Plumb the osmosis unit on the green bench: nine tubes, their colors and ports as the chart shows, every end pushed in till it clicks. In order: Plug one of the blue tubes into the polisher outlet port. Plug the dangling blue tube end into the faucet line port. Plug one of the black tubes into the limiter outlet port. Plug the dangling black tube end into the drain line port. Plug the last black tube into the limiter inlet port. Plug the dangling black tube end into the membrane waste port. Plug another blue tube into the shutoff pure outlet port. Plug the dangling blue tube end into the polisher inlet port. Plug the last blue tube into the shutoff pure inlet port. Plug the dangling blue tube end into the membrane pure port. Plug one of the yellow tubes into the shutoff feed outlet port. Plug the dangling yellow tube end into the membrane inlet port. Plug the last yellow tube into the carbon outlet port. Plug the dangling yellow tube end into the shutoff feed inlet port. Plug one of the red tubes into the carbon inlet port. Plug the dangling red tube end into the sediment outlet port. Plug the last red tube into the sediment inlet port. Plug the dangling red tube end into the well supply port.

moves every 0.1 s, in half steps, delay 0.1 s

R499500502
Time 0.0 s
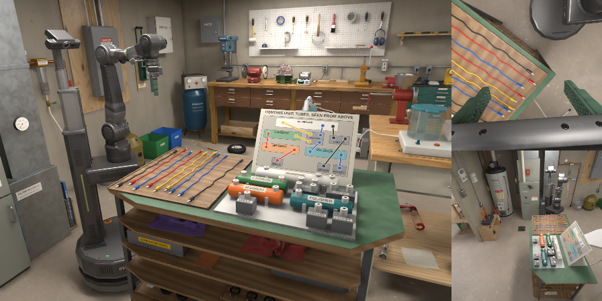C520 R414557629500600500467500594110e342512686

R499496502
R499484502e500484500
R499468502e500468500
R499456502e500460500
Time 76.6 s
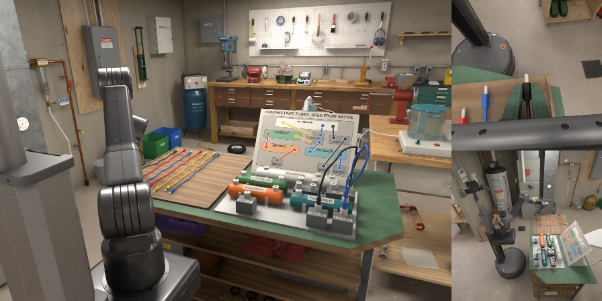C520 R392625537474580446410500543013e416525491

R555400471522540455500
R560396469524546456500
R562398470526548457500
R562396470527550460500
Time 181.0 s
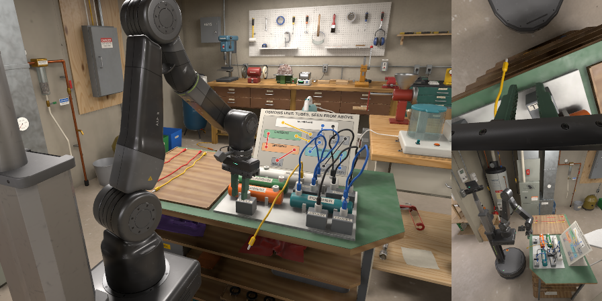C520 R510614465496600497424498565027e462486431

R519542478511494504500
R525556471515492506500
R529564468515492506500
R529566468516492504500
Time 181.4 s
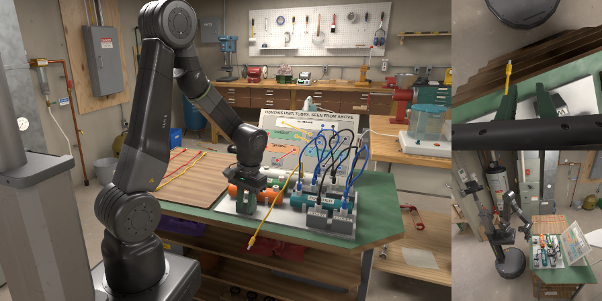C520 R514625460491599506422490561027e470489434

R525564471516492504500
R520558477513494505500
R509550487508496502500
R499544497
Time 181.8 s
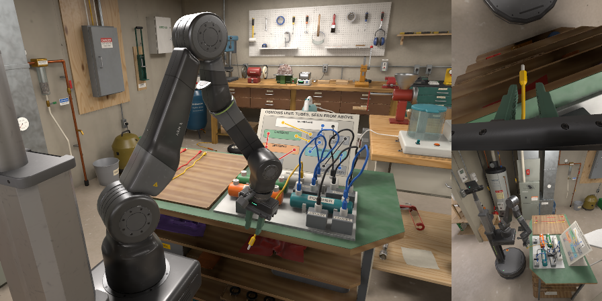C520 R520639455487598516419480556027e487496438

R494540503
R493534505
R495524504
R496516503
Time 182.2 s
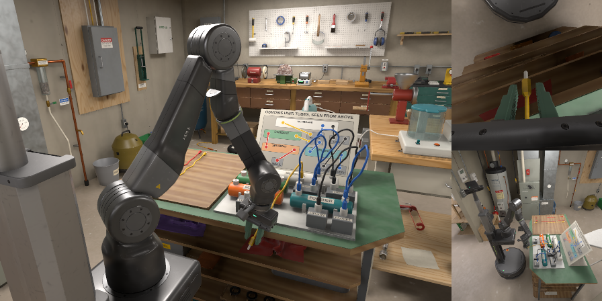C520 R519647455487598516419480555027e494502442

hold
hold
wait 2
R497500501500500500473
hold
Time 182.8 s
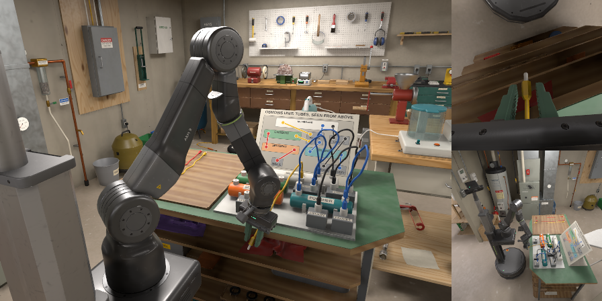C520 R519649456487598516419480555027e496503444

hold
R498498499
hold
hold
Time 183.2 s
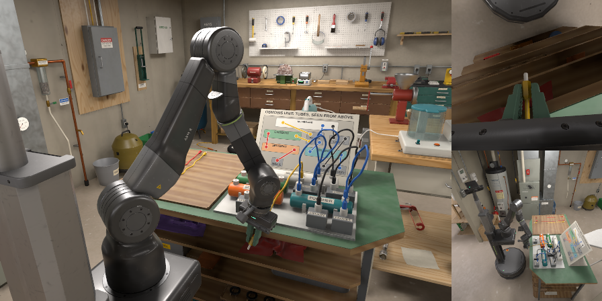C520 R519649456487598516419480555012e496503444

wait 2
R498490499
R498480499
R499464497
R499450497
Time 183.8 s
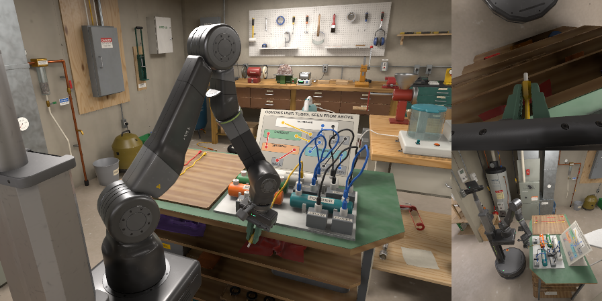C520 R519647456487598516419480555012e494502443

R498438499
R499430502
R502424513502504496500
R506420526501506494500
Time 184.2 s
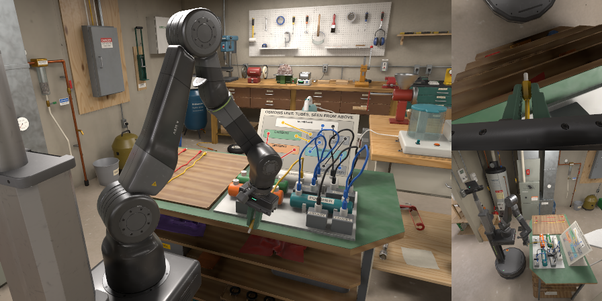C520 R520632456488598517419481556012e484494436

R510414544500508491500
R516412559501512487500
R517414569502514485500
R518420579504514484500
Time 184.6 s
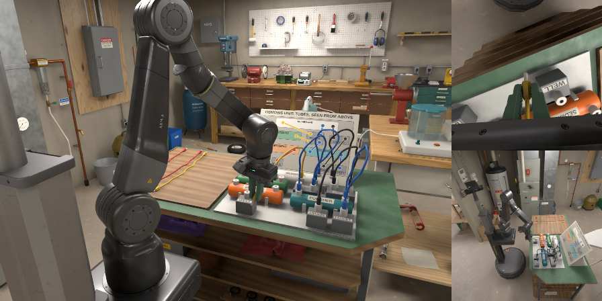C520 R523613467498598518422487562012e468487429

R521438589505518482500
R524458598504520480500
R527478609506520476500
R528492616509522475500
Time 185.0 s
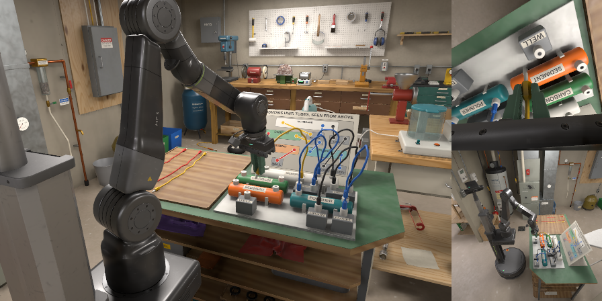C520 R528600487515597519431496572012e461486430

R530500619512524475500
R530502619513524473500
R530500619513522473500
R529500617514520475500
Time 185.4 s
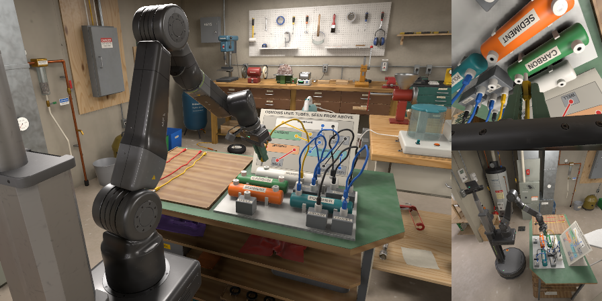C520 R535600514537591521445503583012e464491444

R527506609515520476500
R525514596514518478500
R518524571511512483500
R512532545509506489500
